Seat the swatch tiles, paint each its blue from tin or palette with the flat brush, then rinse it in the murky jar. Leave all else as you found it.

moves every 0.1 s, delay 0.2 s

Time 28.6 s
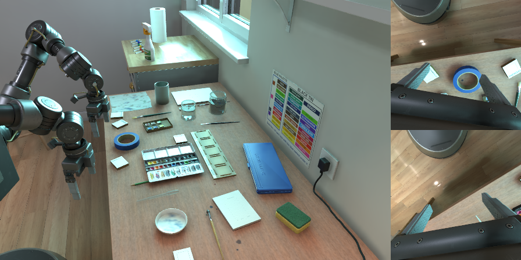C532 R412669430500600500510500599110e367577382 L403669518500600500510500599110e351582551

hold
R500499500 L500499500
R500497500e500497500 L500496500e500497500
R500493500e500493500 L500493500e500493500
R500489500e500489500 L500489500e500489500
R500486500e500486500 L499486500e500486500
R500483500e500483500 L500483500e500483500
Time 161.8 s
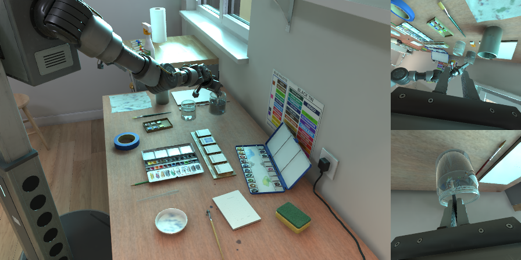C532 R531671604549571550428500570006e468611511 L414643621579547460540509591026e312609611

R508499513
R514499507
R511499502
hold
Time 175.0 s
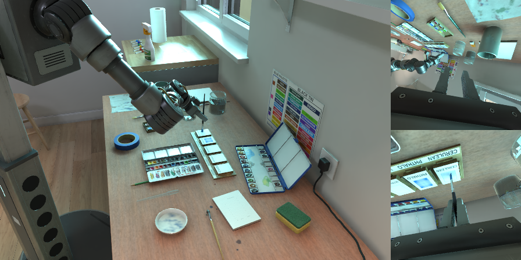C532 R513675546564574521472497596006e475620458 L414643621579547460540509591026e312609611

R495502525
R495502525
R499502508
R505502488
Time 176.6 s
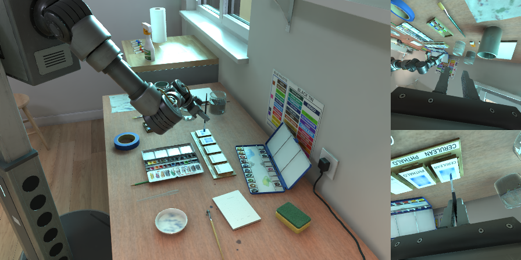C532 R515675547564574521472497596006e474621459 L414643621579547460540509591026e312609611

R495502525
R495502525
R499502507
R505502487
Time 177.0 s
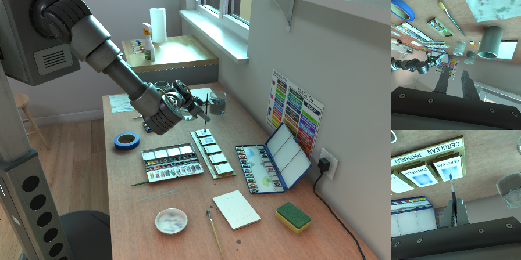C532 R515675549564574520472498596006e474621462 L414643621579547460540509591026e312609611

R509502475e503496477
R509502475
R504502493
R499502513
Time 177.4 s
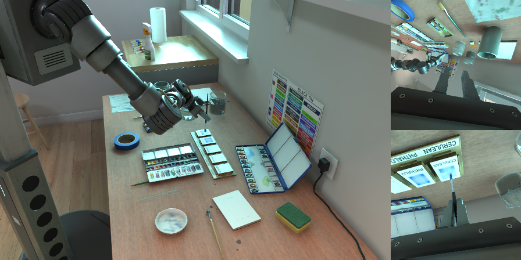C532 R516675547564574521472497596006e474621459 L414643621579547460540509591026e312609611

R495502525
R495502525
R499502507
R505502488
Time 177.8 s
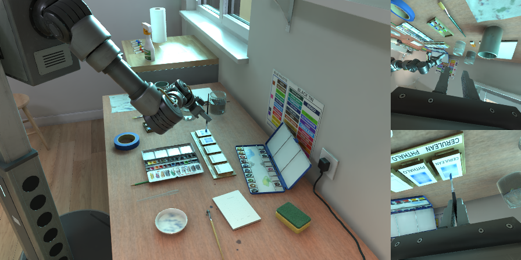C532 R517676549564574520472498596006e475621462 L414643621579547460540509591026e312609611

R509502475
R509502475
R504502492
R499502512
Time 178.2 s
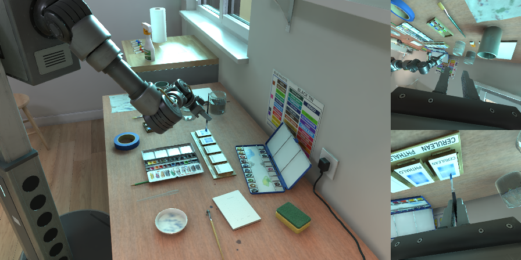C532 R517675548564574521472497596006e474621460 L414643621579547460540509591026e312609611

R495502523
R495502522
R496502513
hold
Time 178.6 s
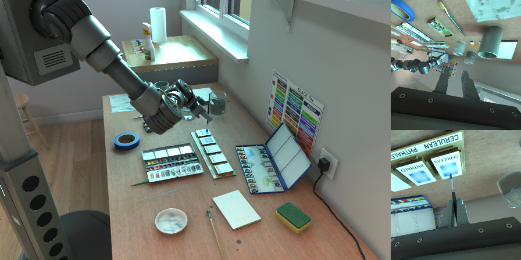C532 R518676549564574520472498596006e474621462 L414643621579547460540509591026e312609611

hold
hold
hold
R500492501
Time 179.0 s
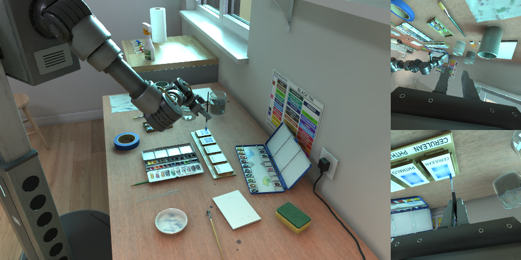C532 R517676552564574520472498596006e474621465 L414643621579547460540509591026e312609611

R501483504
R505473516499497500500
R507471530498493500500
R510471541498490500500
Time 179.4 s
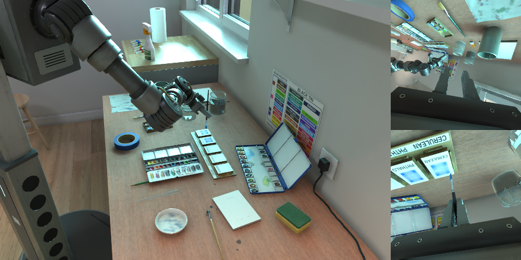C532 R517672553564574520472498596006e474621465 L414643621579547460540509591026e312609611

R511474546498488500500
R511476547498486500500
R511476547498485500500e502490538
R511476548500484500500
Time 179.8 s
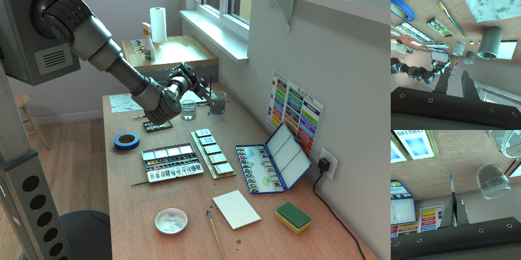C532 R521661568561575526460500592006e473621477 L414643621579547460540509591026e312609611

R512477549501483499500
R511483550503484499500
R510489548504486498500
R508496539503490498500
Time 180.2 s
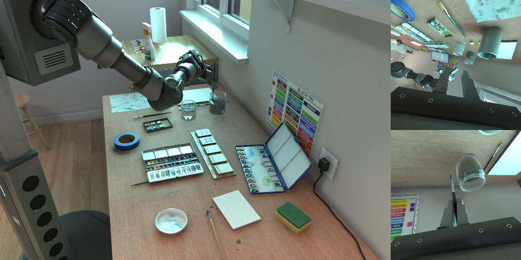C532 R525653585555575536443502582006e474616493 L414643621579547460540509591026e312609611

R506500526502493498500
R503501512
R501500504
hold
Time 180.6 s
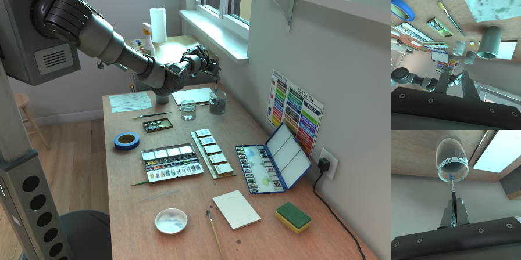C532 R529649604549572549429501570006e475609504 L414643621579547460540509591026e312609611

hold
hold
R503509502
R505520505
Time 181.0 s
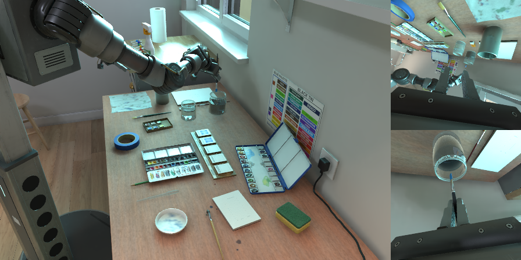C532 R529649605549572550428500570006e475608505 L414643621579547460540509591026e312609611

R503533507
R500541507
R498538505
R499528503
